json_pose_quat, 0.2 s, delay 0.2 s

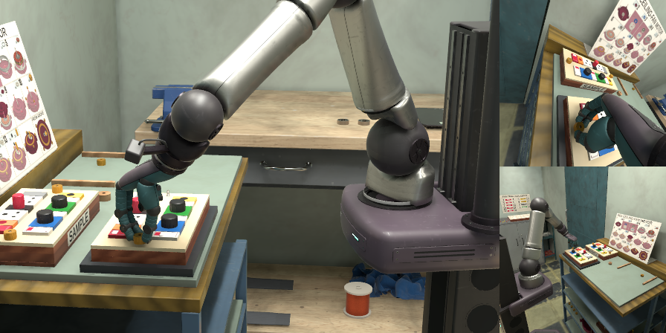R 539 183 75, 1 1 -100, 70 -71 0, 11, tips 14 33 124, 24 59 125, 6 58 125, -10 43 56, -22 42 51. Base. Camera 510 1387 547, -12 -95 -29, -99 12 0
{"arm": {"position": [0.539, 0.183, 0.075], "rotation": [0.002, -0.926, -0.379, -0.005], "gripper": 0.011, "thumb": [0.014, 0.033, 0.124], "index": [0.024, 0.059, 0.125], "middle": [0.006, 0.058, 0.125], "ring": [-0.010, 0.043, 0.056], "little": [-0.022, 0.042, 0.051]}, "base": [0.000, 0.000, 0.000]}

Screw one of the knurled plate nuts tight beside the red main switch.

{"arm": {"position": [0.547, 0.182, 0.080], "rotation": [-0.030, -0.946, -0.322, -0.011], "gripper": 0.019, "thumb": [0.014, 0.028, 0.124], "index": [0.024, 0.064, 0.125], "middle": [0.006, 0.063, 0.125], "ring": [-0.011, 0.042, 0.056], "little": [-0.021, 0.041, 0.052]}}
